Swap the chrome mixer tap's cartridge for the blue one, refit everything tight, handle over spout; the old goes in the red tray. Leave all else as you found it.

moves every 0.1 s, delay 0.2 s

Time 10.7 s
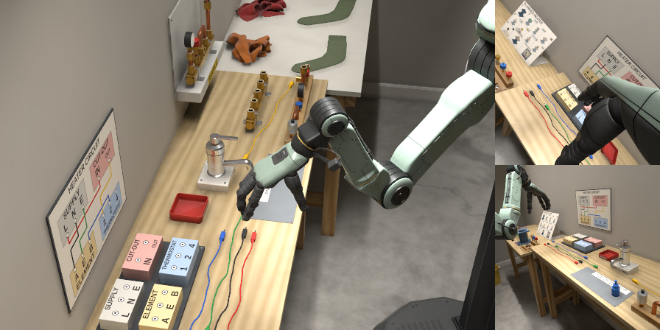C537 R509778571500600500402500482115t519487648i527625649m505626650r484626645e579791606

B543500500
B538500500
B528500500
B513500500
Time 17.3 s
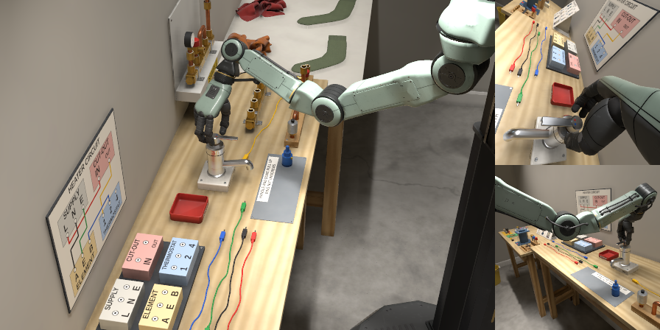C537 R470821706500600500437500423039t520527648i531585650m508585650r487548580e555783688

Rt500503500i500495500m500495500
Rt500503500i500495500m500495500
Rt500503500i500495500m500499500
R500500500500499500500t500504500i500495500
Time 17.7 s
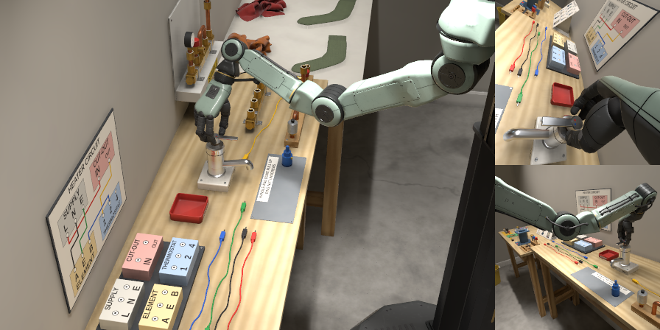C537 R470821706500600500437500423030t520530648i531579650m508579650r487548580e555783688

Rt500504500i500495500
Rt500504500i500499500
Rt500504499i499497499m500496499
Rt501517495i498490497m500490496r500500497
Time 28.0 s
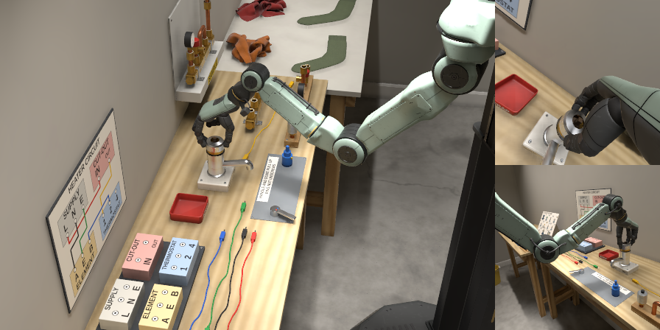C537 R469827706499600500402499519048t519521649i531588650m507589649r487550570e569805670

R501491500r500501499
R501485499
R503478498
R509471496
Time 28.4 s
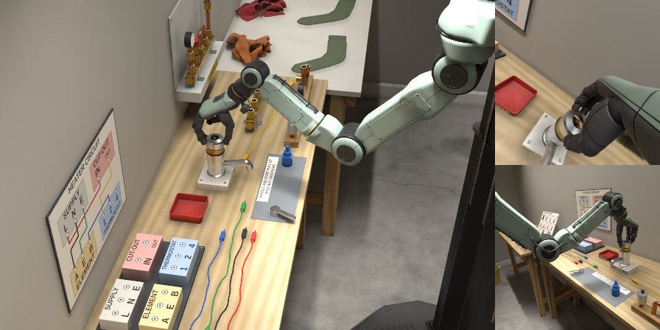C537 R469823706499600500402499519048t519521649i531588650m508589650r487551568e568804671

R520479492
R533498486
R541513483
R544517482
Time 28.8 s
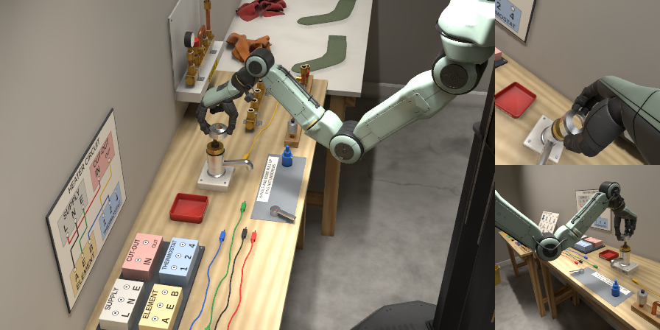C537 R475814703499600500402499519048t519521649i531588650m508589650r487552568e571807670

R543518482
R543518482
R543519482
R542521482
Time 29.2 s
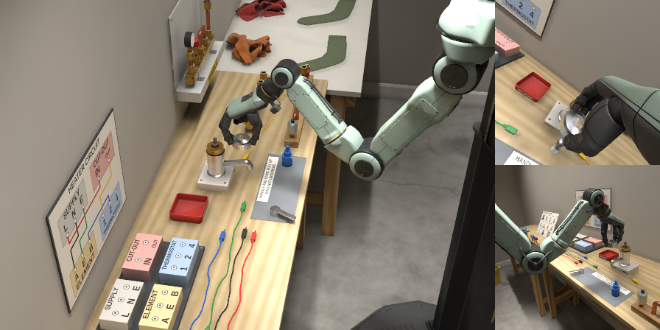C537 R494821696499600500402499519048t519521649i531588650m508589650r487552568e588818662

R539526484
R534532486
R526538489
R518544492
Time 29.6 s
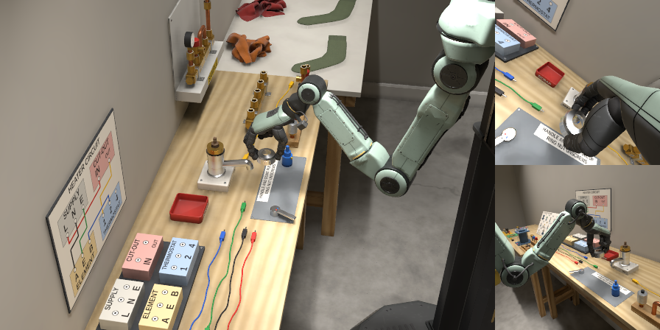C537 R512831688499600500402499519048t519521649i531588650m508589650r487552568e607825652

R511545495
R505543498
R502535499
R500524500
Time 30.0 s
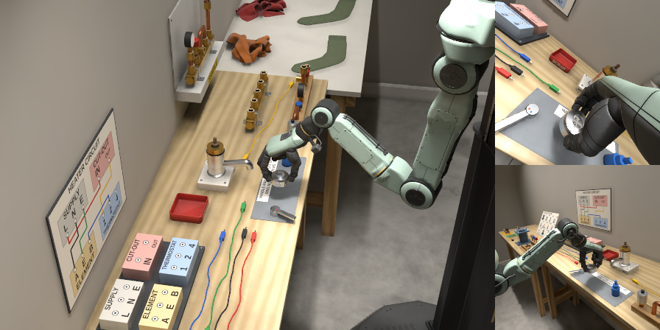C537 R519850685500600500402500519048t519521649i531588650m508589650r487552568e620827645

R500513500
R500504500500500500500
hold
hold
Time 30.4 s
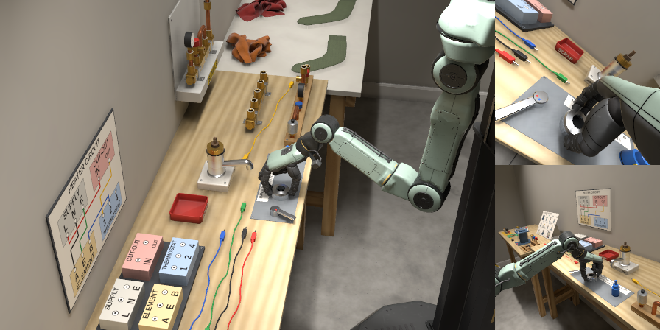C537 R519859685500600500402500519048t519521649i531588650m508589650r487552568e622827644

Rt502522496i498489498m500490497
R500500500500501500500t500501500i500499500m500499500
Rt500499500i500501500m500501500
R500500500500501500500
R500500500500502500500t500501500i500501500m500501500
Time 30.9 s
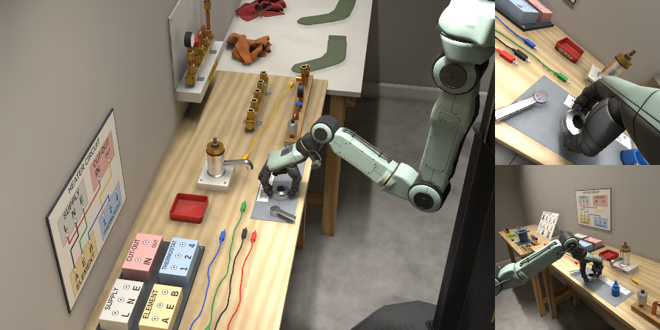C537 R519859685500600500402500520051t519519649i531589650m508590650r487552568e622827644

Rt500500499i500501500m500501500
Rt500496500i500505500m500505500r500500501
R500499500500501500500t500493500i500509500m500509500r500498505
R500493500t500493500i500509500m500509500r500499506
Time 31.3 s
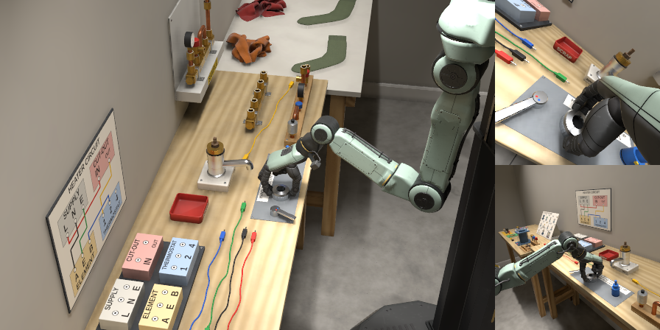C537 R519859685500600500402500521054t519518649i531591650m508591650r487552568e622827644

R500486500t500496500i499505500m500505500r500499506
R500474500t500499500m500501500r500499506
R498463501t500501500r500499505
R494456503i500499500r500499504
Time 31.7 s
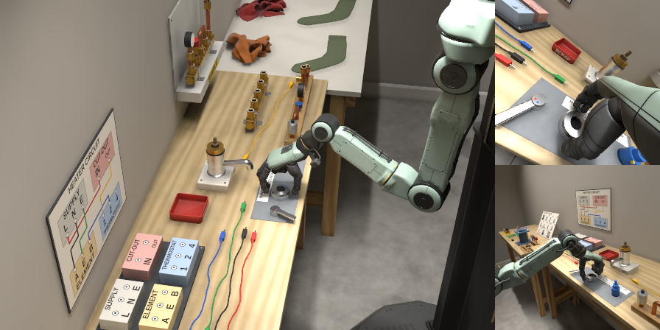C537 R519855685500600500403500522070t519511649i531600650m508601650r487550574e620827645

R488455505500501500500
R479458508500505500500
R471462511500509499500
R465469514500511499500
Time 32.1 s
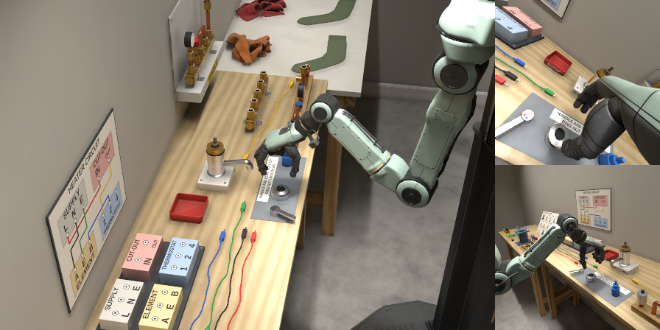C537 R517838686499600500403499523069t519512649i530600650m508600650r487549579e612826649

R460476517500512500500
R458480517500512500500
R458482517500512500500
R457483517501512501500
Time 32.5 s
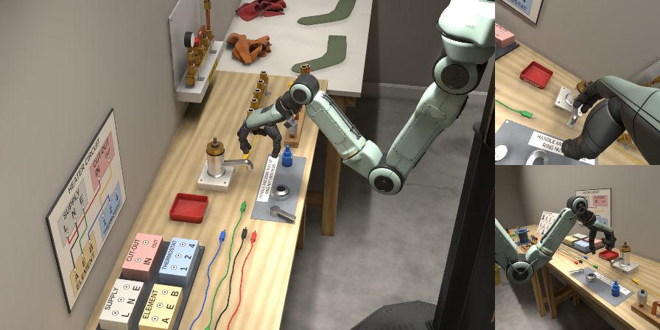C537 R499823693500600500409500541068t519512649i531599650m508600650r487549579e587818659

R457484518501512501500
R459485517501512501500
R462488516501511501500
R471503512501508501500
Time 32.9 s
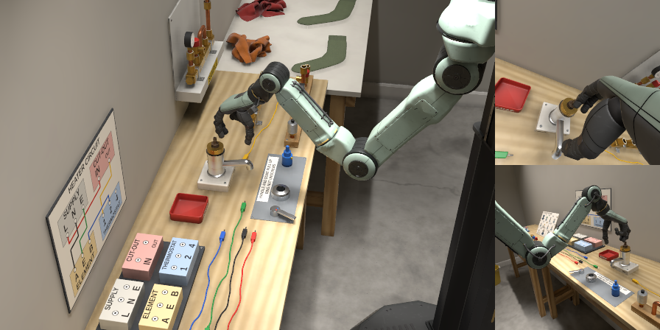C537 R480815701501600499418501557068t519512649i531599650m508600650r487549579e570808663

R481519508501505501500
R491532504
R498538501
R501532499500500501500
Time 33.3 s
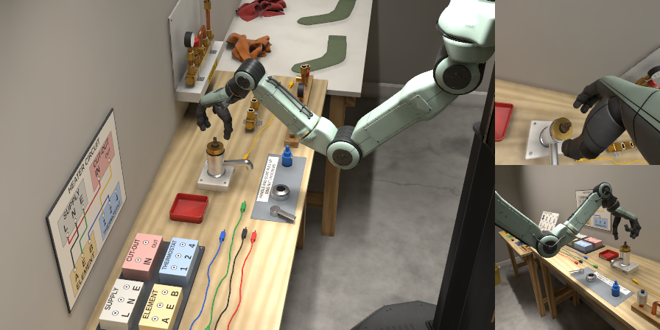C537 R469818706500600500425500566068t519512649i531599650m508600650r487549579e565804664

R501520499
R501510500
hold
hold
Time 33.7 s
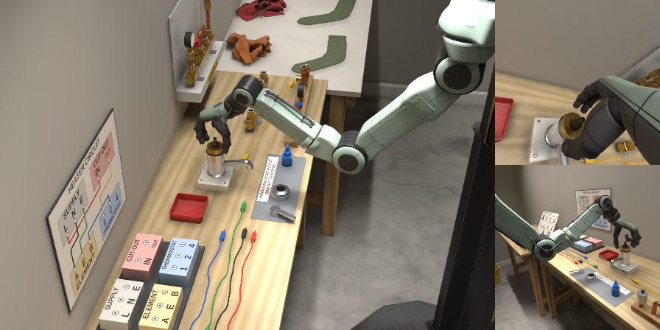C537 R469830706500600500425500566068t519512649i531599650m508600650r487549579e569807663

hold
Rt500504500i500497500m500496500
Rt500505500i500496500m500495500
Rt500505500i500495500m500495500
Rt500504500i500495500m500495500
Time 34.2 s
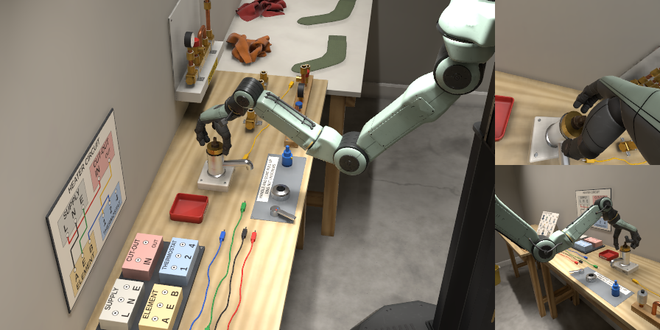C537 R469830706500600500425500566065t519514649i531598650m508598650r487549579e569807663

Rt500504500i500495500m500495500
Rt500504500i500494500m500495500
Rt500504500i500494500m500495500
Rt500504500i500494500m500495500
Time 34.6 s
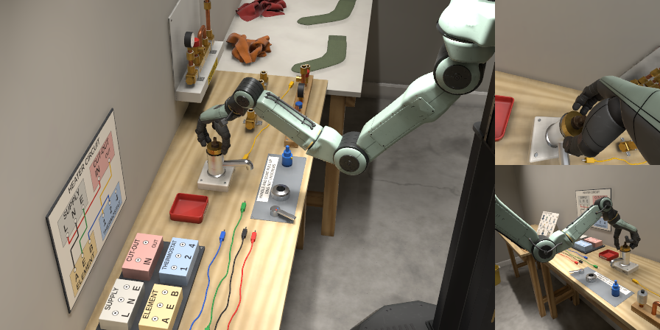C537 R469830706500600500425500566053t519519649i530592650m508592650r487549579e569807663

Rt500504500i500494500m500495500
Rt500506499i500496499m500497499
Rt502522495i499489497m500490496r500500498
Rt503536490i498482495m500483494r500500496
R500500500500497500500t504541487i498479494m500481493
R500500500500491500500t504541487i497478494m499480493r500500497
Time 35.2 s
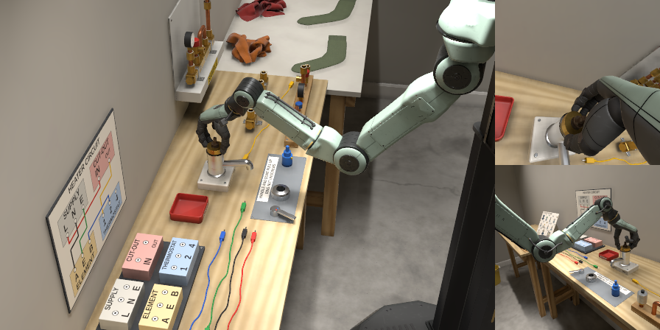C537 R469831706500600500425500566044t519523648i531586650m508587650r487549578e569807663

R500500500500483500500m499480493r500500497
R500500500500472500500r500500497
R500500500500466500500r500501497
R500500500500464500500r500501497
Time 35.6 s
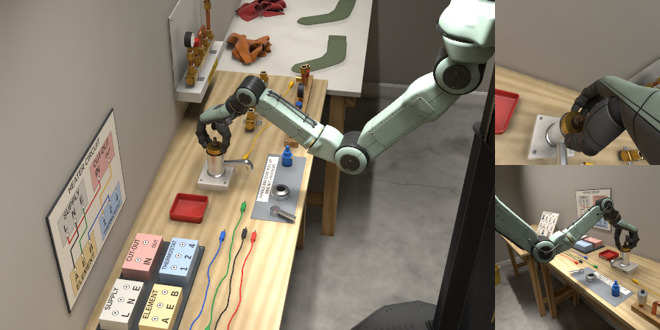C537 R469831706500600500413500549042t519524648i531585650m507586649r487549574e570808666

R500500500499464500500
R500500500499464500500r500501497
R500500500499472501500
R500500501499487501500
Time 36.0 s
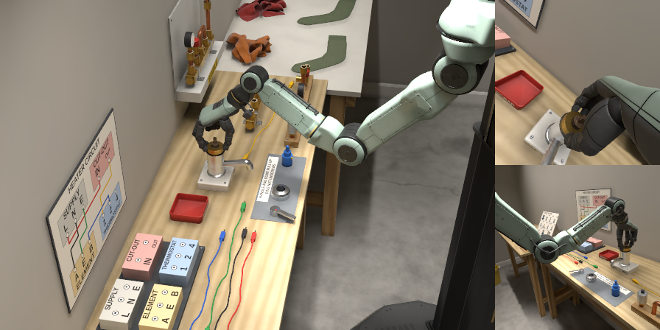C537 R469831706500600500400500496042t520524648i531585650m507586649r487550570e568803674

Rr500501498
R499500500500500500500
hold
hold
